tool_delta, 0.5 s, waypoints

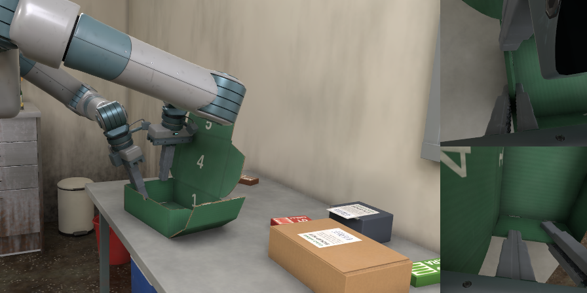R -158 342 1294, -16 96 22, -80 0 -60, 0. L -217 394 1257, 30 93 23, 61 0 -79, 9. Base. Camera 434, 1 19 98, 100 -4 0

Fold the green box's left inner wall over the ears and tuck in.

R508501521499501500503 L500501500499500500499 B500500500
